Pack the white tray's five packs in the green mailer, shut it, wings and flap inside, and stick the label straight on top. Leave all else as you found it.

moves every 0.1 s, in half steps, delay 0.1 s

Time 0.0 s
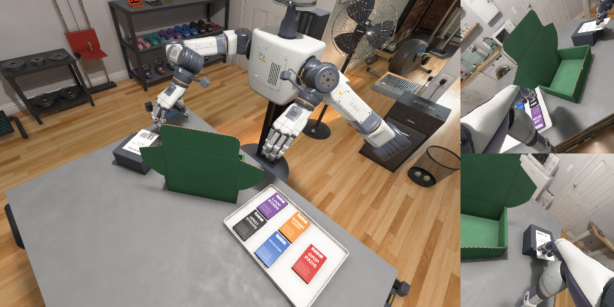C547 R460634405500600500428500430096t515488623i521606624m504606625r487607622l472604602e447608497 L550619367500600500572500570096t515512623i521394624m504394625r488393622l472396602e638613371

hold
R500470500
R500422500
R500414500
R502454499
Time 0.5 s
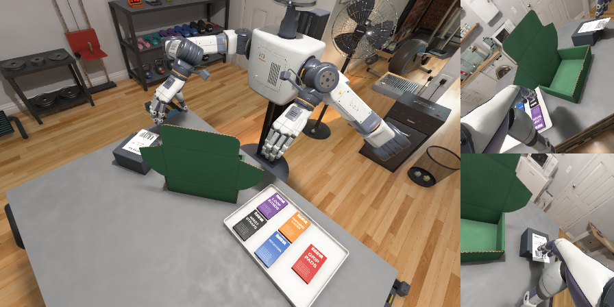C547 R460622405500600500428500430096t515488623i521606624m504606625r487607622l472604602e448602495 L550619367500600500572500570096t515512623i521394624m504394625r488393622l472396602e638613371

R500490500
hold
hold
R502498499
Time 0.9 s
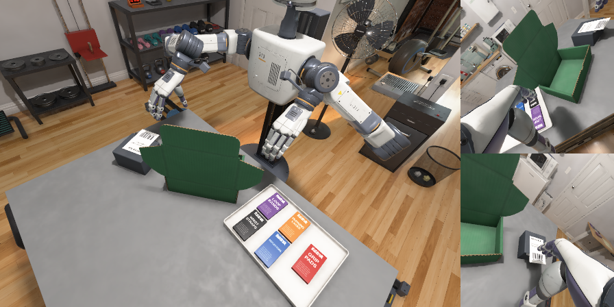C547 R459621405500600500428500430096t515488623i521606624m504606625r487607622l472604602e448601495 L550620367500600500572500570096t515512623i521394624m504394625r488393622l472396602e638613371

R502492499e500494500 L500492500e500492500
R500480500e500482500 L500480500e500480500
R500466500e500468500 L500464500e500466500
R501452502e500456500 L500452500e500456500
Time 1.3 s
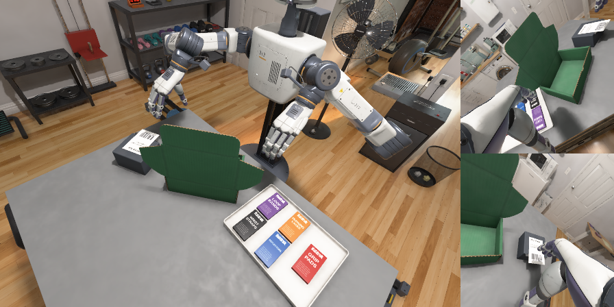C547 R460617405500600500428500430096t515488623i521606624m504606625r487607622l472604602e448597495 L550616367500600500572500570096t515512623i521394624m504394625r488393622l472396602e637610371

R500442500e500446500 L500444500e495450497
R500448500e500452500 L500448500e495454497
R500456500e500456500 L500454500e498458499
R500458500e500458500 L500458500e500458500
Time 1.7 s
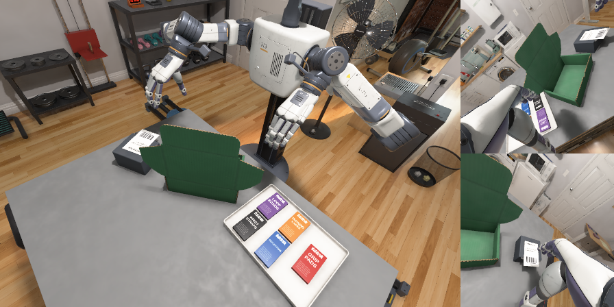C547 R460608405500600500428500430096t515488623i521606624m504606625r487607622l472604602e448590495 L550606367500600500572500570096t515512623i521394624m504394625r488393622l472396602e637603370

R500460500e500460500 L500460500e501458502
R500456500e500456500 L500456500e500456500
R500456500e500456500 L500456500e500456500
R500456500e500456500 L500458500e500456500
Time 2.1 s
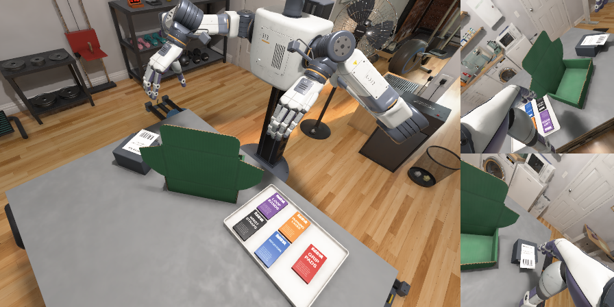C547 R460598405500600500428500430096t515488623i521606624m504606625r487607622l472604602e448579495 L550596367500600500572500570096t515512623i521394624m504394625r488393622l472396602e637592370

R500462500e500462500 L500462500e500460500
R500464500e500462500 L500462500e500462500
R500464500e500462500 L500462500e500462500
R500462500e500462500 L500464500e501462502
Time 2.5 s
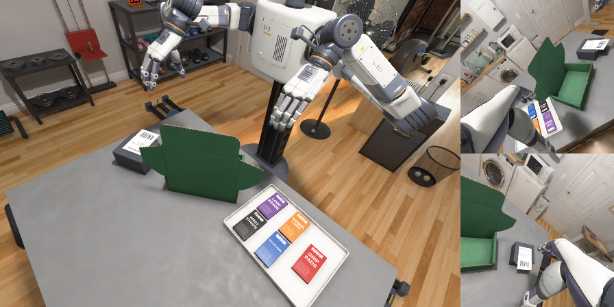C547 R460590405500600500428500430096t515488623i521606624m504606625r487607622l472604602e448571495 L550588367500600500572500570096t515512623i521394624m504394625r488393622l472396602e637584370

R500468500e499464502 L500470500e507460504
R500478500e499474502 L500478500e509468504
hold
hold
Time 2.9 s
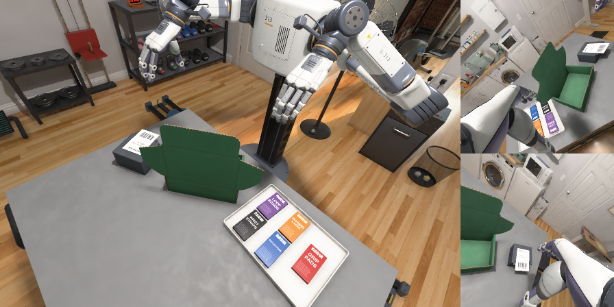C547 R460585405500600500428500430096t515488623i521606624m504606625r487607622l472604602e448566495 L550584367500600500572500570096t515512623i521394624m504394625r488393622l472396602e638578371

hold
hold
hold
hold
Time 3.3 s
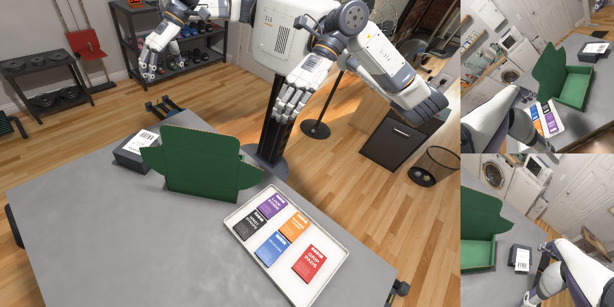C547 R460586405500600500428500430096t515488623i521606624m504606625r487607622l472604602e448566495 L550584367500600500572500570096t515512623i521394624m504394625r488393622l472396602e638578371

B500506500
B500518500
B500532500
B500544500
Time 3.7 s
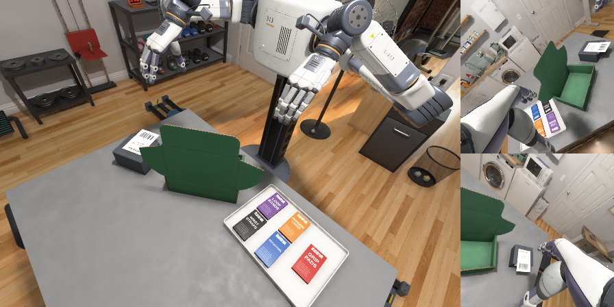C547 R464586400500600500428500430096t515488623i521606624m504606625r487607622l472604602e453566490 L554583363501600499572500570096t515512623i521394624m504394625r488393622l472396602e643578366

B500553500
B500559500
B499560500
B499556500
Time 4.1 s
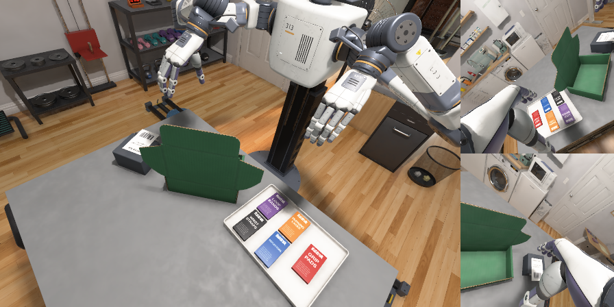C547 R482586381500600500428500430096t515488623i521606624m504606625r487607622l472604602e471566472 L572584344500600500572500570096t515512623i521394624m504394625r488393622l472396602e660578348

B500548500
B500539500
B500526500
B500512500
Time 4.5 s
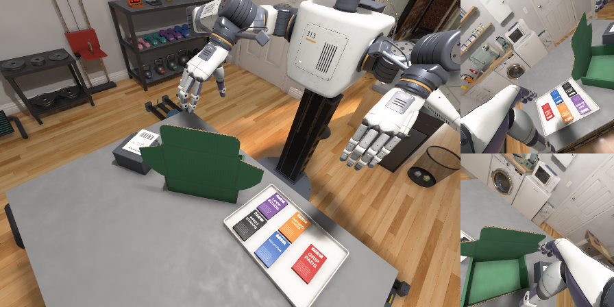C547 R495585368500600500428500430096t515488623i521606624m504606625r487607622l472604602e483566459 L585584331500600500572500570096t515512623i521394624m504394625r488393622l472396602e673578335

hold
hold
R524506497488500466500 L456528529500520500500t500491501i500509501m500509500r500510500l500507504 B500501500
R558512485476502432500 L422560547500538500500t500489501i500512501m500512500r500512500l500509505
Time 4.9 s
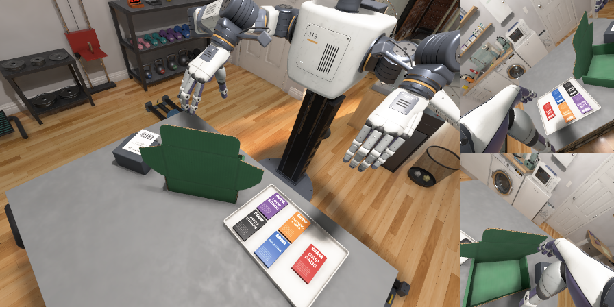C547 R497586369507600497429503430096t515488623i521606624m504606625r487607622l472604602e483567459 L582585333500600500574500567096t515510624i521397625m504395625r488395622l472397603e672579334

R574510481471504413500 L400580558500548500500t500487501i500514501m500512500r500512500l500509504
R566500489472508410500 L394578559500550500500t500488500i500511500m500512500r500512500l501510504
R558484498474510410500 L394576566500550500500t500488500i500512500m500512500r500512500l501508503
R553468504477512411500 L396574567500550500500t500488500i500511500m500512500r500512500l500517502
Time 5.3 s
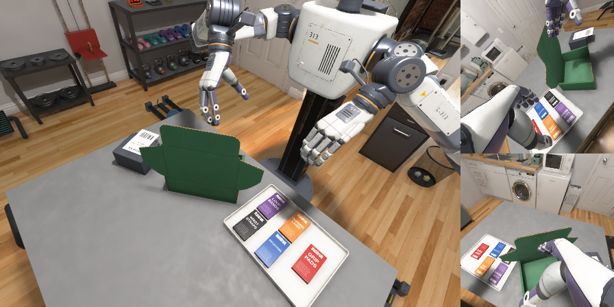C547 R511586365556581480434528430096t515488623i521606624m504606625r487607622l472604602e483579462 L565599343501600500591499542070t515496624i521412626m504410625r488410622l472408608e660587332

R541452505478516410500 L400576564501550502500t500488500i500511500m500512500r500512500l500513500
R527442507482518409500e513574523 L401576560501550502500t500489500i500510500m500512500r500511500l500509499
R511436509486518408500 L399578560501548502500t500492500i500505500m500505500r500505500
R499430513487516410500 L399576562500548500500t500498500i500504500m500504500r500504500l500502500
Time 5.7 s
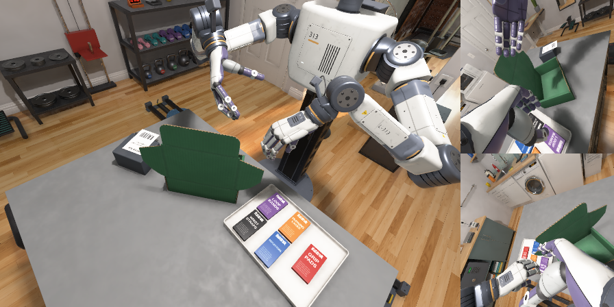C547 R520574365588530463453554431096t515488623i521606624m504606625r487607622l472604602e484593468 L545615356501600500600499508042t515482624i521425626m504425625r488425622l473423609e642598333

R480426518489516410500 L404578559498546501500t500502500i500501500m500501500
R465426523492518409500 L415580551499540502500t500496499i500505499m500503499l500502500
R449428525494518408500 L443580533501526502500t500498500i500501500m500501500
R437432528494516408500 L473574516501514502500t500493499i500504499m500502499
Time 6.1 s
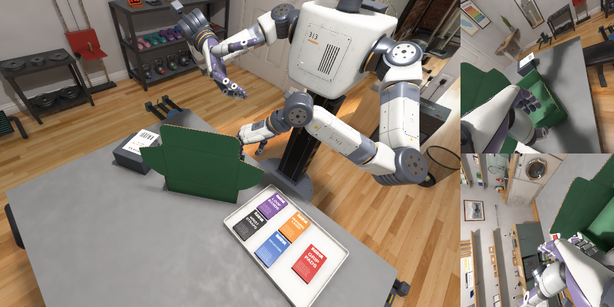C547 R515557368583471452484570430096t515488623i521606624m504606625r487607622l472604602e488605472 L526630368501600500598499478036t515480624i521429625m504428625r488427622l473425609e625607338

R426438532495514410500 L494546502t500500501i500498500m500500501
R418442534497514409500 L500518500t500501500
R405454538497514409500
R394468543496514407500 L500500500
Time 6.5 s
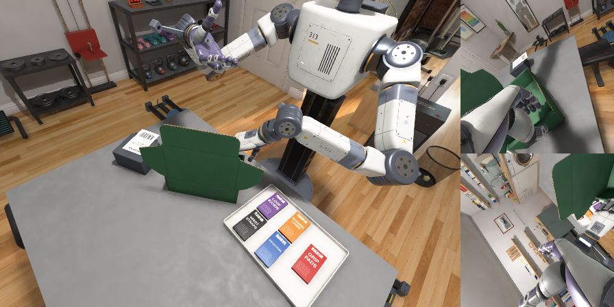C547 R499542375544428447521566428096t515488623i521606624m504606625r487607622l472604602e491614477 L524638368500600500597500474035t515478624i521428625m504428626r488427622l473425609e623611340

R388480545498512407500e517530537
R389486547497510409500
R385502550497510409500
R386518553497510409500
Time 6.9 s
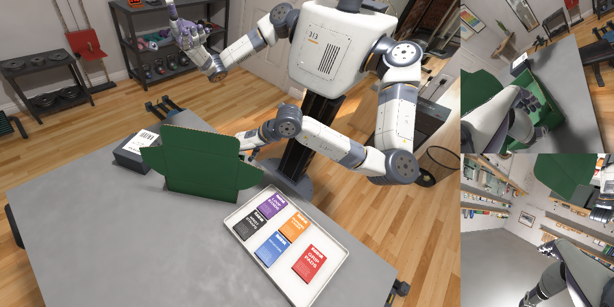C547 R470538386480417447553536423096t515488623i521606624m504606625r487607622l472604602e494620488 L524638368500600500597500474036t515479624i521428625m504428626r488427622l473425609e624611340

R389530555496510407500
R393538556496510407500
R398548558494508408500 L500500500
R404558563494508408500
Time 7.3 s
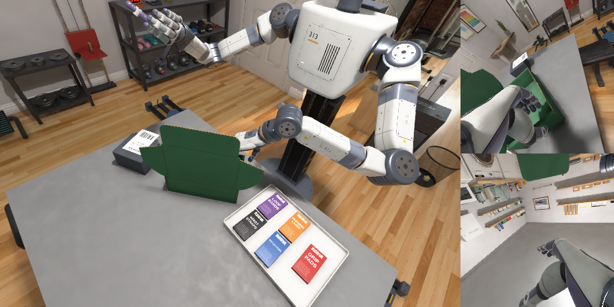C547 R447547397432445452559497419096t515488623i521606624m504606625r487607622l472604602e488607511 L524638368500600500597500475036t515479624i521428625m504428626r488427622l473425609e624611340

R414572564494510408500
R424584568494512406500
R440592565494512406500
R452592564494512408500
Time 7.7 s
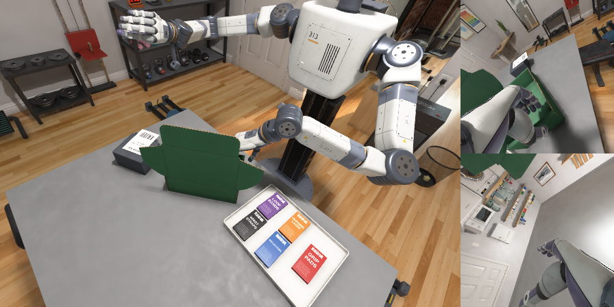C547 R432562409410489458542464417096t515488623i521606624m504606625r487607622l472604602e486590526 L524638368500600500597500475036t515479624i521428625m504428626r488427622l473425609e624611340

R466594564494514408500
R482598561496514407500
R503596560496514407500
R519594559497516409500
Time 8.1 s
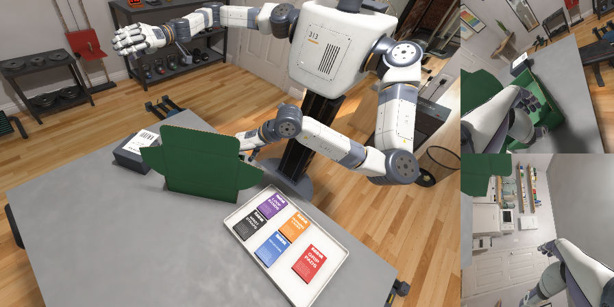C547 R426586423421551467498444417096t515488623i521606624m504606625r487607622l472604602e490577538 L524638368500600500597500475036t515479624i521428625m504428626r488427622l473425609e624611340

R536590560501518408500
R549586561503518408500
R561578560505518409500
R568572555507518415500
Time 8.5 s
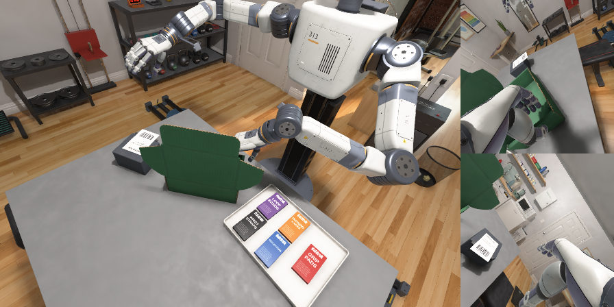C547 R437605436463590476456460420096t515488623i521606624m504606625r487607622l472604602e494572545 L524638368500600500597500475036t515479624i521428625m504428626r488427622l473425609e624611340

R549544534504512443500
R522518512
hold
hold
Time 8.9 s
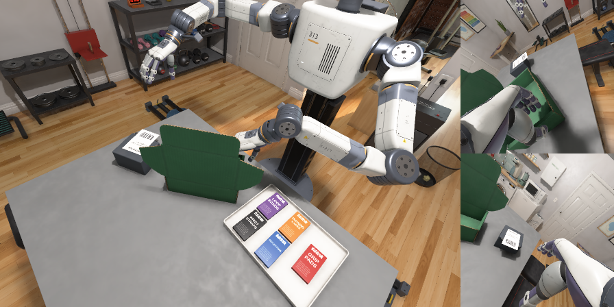C547 R444611441485597479443474422096t515488623i521606624m504606625r487607622l472604602e496570547 L524638368500600500597500475036t515479624i521428625m504428626r488427622l473425609e624611340

hold
hold
L501512502t500495500i500504500m500506499r500505500l500505500
L502526501
L502534501i500504500m500506499r500505500l500505500
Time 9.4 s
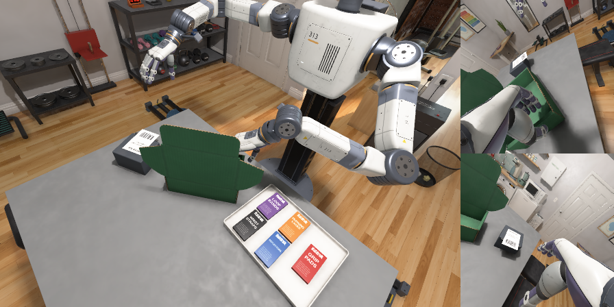C547 R444611441485597479443474422096t515488623i521606624m504606625r487607622l472604602e496571547 L525641369500600500597500474029t515476624i521430625m504432625r488431622l473429609e624612341

L502534499t500496500i500504500m500505500r500505500l500505500
L500532500i500504500m500504500r500505500l500505500
L500532500t500497500i500504500m500504500r500505500l500505500
L500520500t500496500i500504500m500505500r500505500l500505500
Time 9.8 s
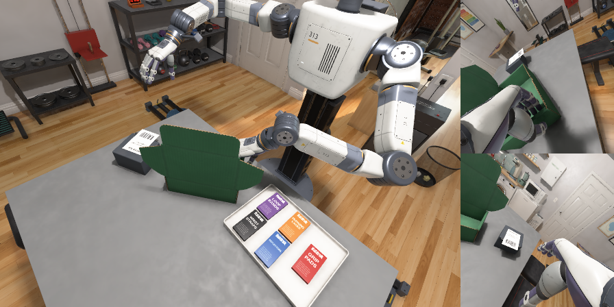C547 R444611440485597479443474422096t515488623i521606624m504606625r487607622l472604602e496571547 L525647369500600500597500475021t515472624i521435625m504437625r488436622l472434609e626615342

L500508500i500504500r500505500l500505500
Lt500496500i500504500m500504500r500505500l500505500
Lt500496500i500504500m500505500r500505500l500505500
Lt500496500i500504500r500505500l500505500
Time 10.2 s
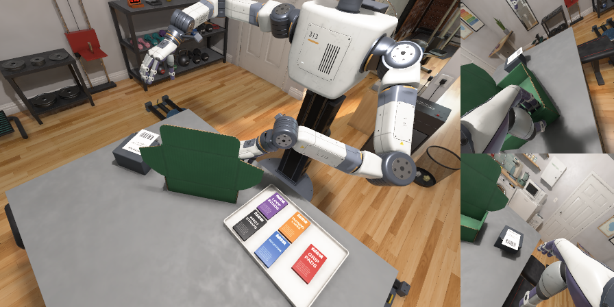C547 R444611440485597479443474422096t515488623i521606624m504606625r487607622l472604602e496571547 L525648369500600500597500474011t515467624i521440625m504442625r488443622l472441609e626615343

Lt500496500i500505500m500505500r500505500l500505500
Lt499496500i500505500m500499500r500505500l500505500
Lt499500500i500505500
Lt500493498i500502499m500503499r500502499
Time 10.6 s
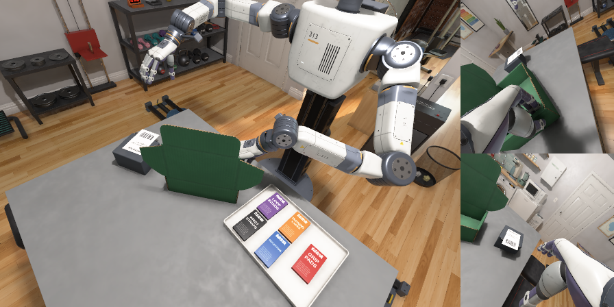C547 R444611441485597479443474422096t515488623i521606624m504606625r487607622l472604602e496571547 L525648369500600500597500474008t515466625i521444626m504443626r487447623l472447609e626615343

Lt502482494i499507497m500506498r500504498
Lt503472488i499512494m500509496r501505498
L500500492500508500500t503471487i499513494
L497500476500526500500i500514494m501509496r501505498l500501500
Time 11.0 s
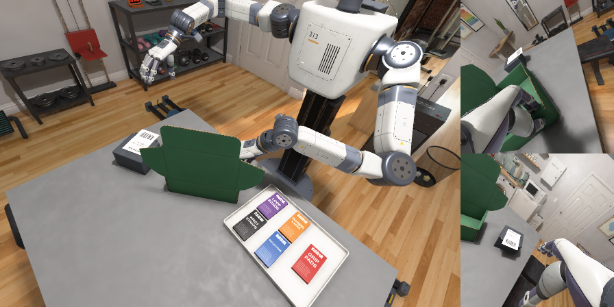C547 R444611440485597479443474422096t515488623i521606624m504606625r487607622l472604602e496571547 L525648369500600500597500474004t516464624i520444625m504446625r487447622l472447609e626615343

L494500464500540500500i500515494
R500500500 L490500457500546500500t502473488
L488500460500546500500t500473488i498516493
L484500459500546500500
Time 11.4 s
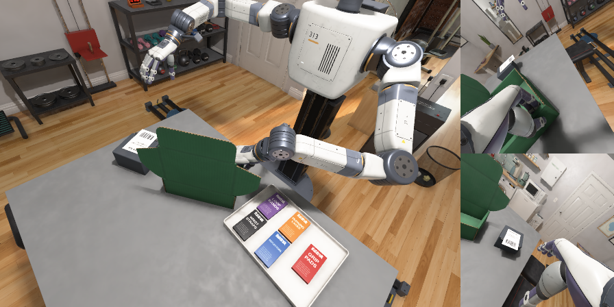C547 R444611441485597479443474422096t515488623i521606624m504606625r487607622l472604602e496570547 L523648361500600499584499446003t518463624i522443626m505447625r488451621l472448609e622611341

L479500462500546500500
L475500463500546500500i499518493m500507497r500499500
L473500464500546500500
L469500465500546500500t498474488i499517493m500506497r500501500
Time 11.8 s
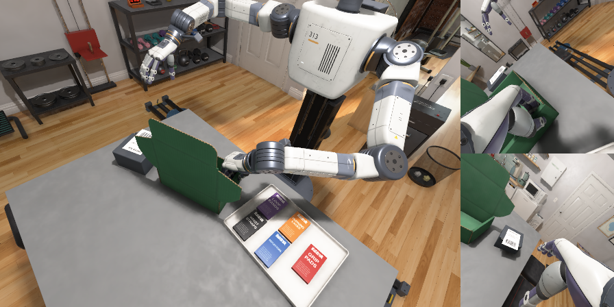C547 R444611441485597479443474422096t515488623i521606624m504606625r487607622l472604602e496570547 L519648353500600500563500422003t518463624i523443626m504447625r488450621l472448609e611607342

L474500474500536500500
L487500489498520501500
L497500497t498473488i497516493r501503498
hold
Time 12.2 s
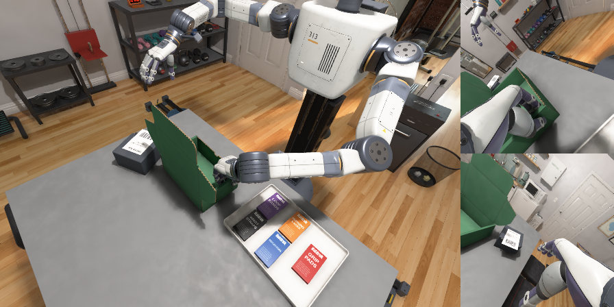C547 R444611441485597479443474422096t515488623i521606624m504606625r487607622l472604602e496570547 L515648350500600500549500413003t518464624i523444626m504447625r487450621l472448609e603604344

hold
hold
L510500507499502498500
L522500512
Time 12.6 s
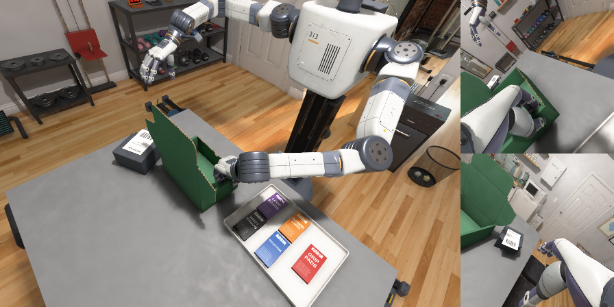C547 R444611441485597479443474422096t515488623i521606624m504606625r487607622l472604602e496570547 L516648350500600500549500413003t517464624i522443626m504447625r488450621l472448609e603604344

L532500516500504500500
L529500515500504500500
L518500512500504500500
Lt497473489r500501499
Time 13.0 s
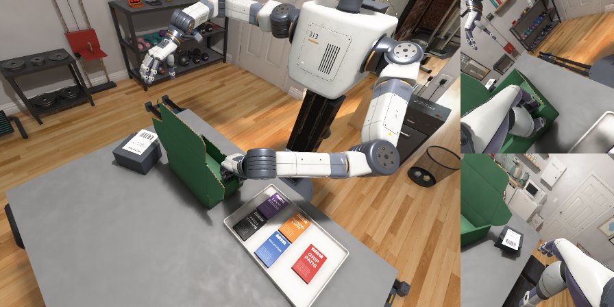C547 R444611441485597479444474422096t515488623i521606624m504606625r487607622l472604602e496570547 L521648353500600499547499412003t518464624i522443626m504447625r488451620l472448609e608606343

hold
L500500500
hold
L500498500t498486495i499509497m500504498r500501500
L500496500t500500499i500501500m500501500r500501500e501492496
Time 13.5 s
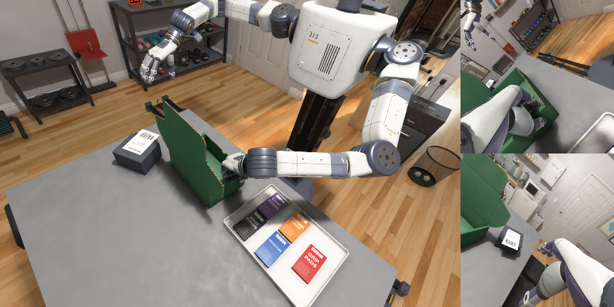C547 R444611441485597479443474422096t515488623i521606624m504606625r487607622l472604602e496570547 L521648353500600499546499411003t517463625i522443626m504447625r488450620l472448609e608606343

L500494500t500502500i500498500m500498500r500498500l500498500
L500492500t500504500i500496500m500496500r500495500l500495500
L500478500t499509500i500489500m500487500r500488500l500485500
L500454500t498522499i500478499m500480500r500478501l499479501
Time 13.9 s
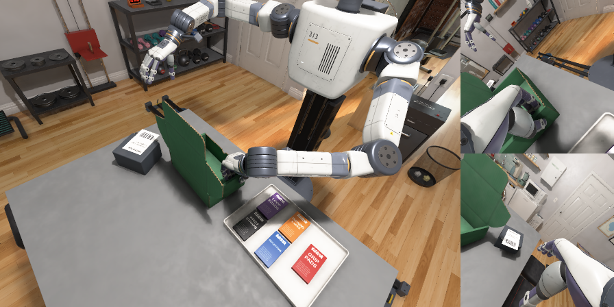C547 R444611441485597479443474422096t515488623i521606624m504606625r487607622l472604602e496570547 L521647353500600499546499411010t517467625i522440626m504444625r488446621l472445609e608604342

L516446485500498500500t498528500i499473500m500469500r500472502l500471501
L549458461502492499500t499521500i499479500l498475499
L569484430502486501500i499489500r500483500l501485498
L571508400502482501500l502494498
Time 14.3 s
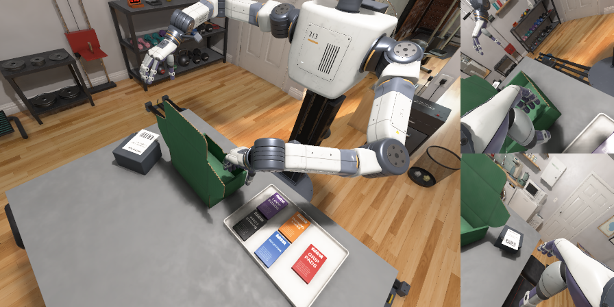C547 R444611441485597478443474422096t515488623i521606624m504606625r487607622l472604602e496570547 L527638348500600500549500413066t515494625i521412626m504413625r488418623l471413610e616602338

L545526383502482501500r500494499
L504534376502482499500
L480544400500486500500
R496502501 L479560440500492500500
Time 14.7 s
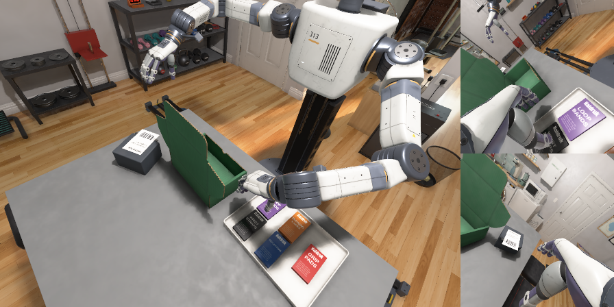C547 R444611440485597479443474422096t515488623i521606624m504606625r487607622l472604602e496570547 L533643325499600502560502420070t515496625i521411626m504411625r488410622l473409609e617600337

L488558472e472502510
L495532491
hold
L500500500
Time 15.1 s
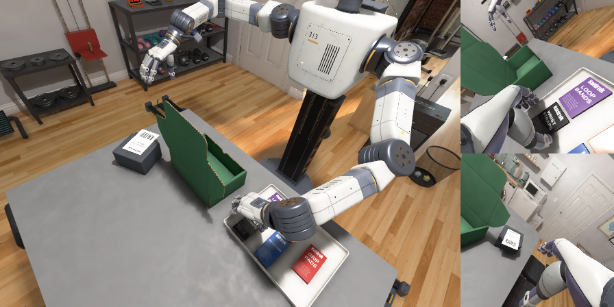C547 R444611441485597479443474422096t515488623i521606624m504606625r487607622l472604602e496571547 L531652320499600502561502421070t515496625i521411626m504411625r488410622l473409609e613601338

hold
L500504500
L498514501
L496526499
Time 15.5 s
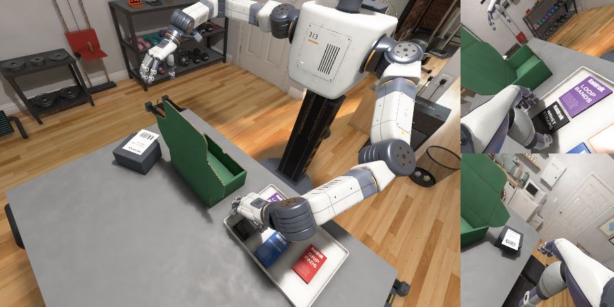C547 R444611441485597479443474422096t515488623i521606624m504606625r487607622l472604602e496571547 L531653320499600501561502421070t515496625i521411626m504411625r488410622l473409609e613601338

L496530499
L498528499
L498526501
L500522500
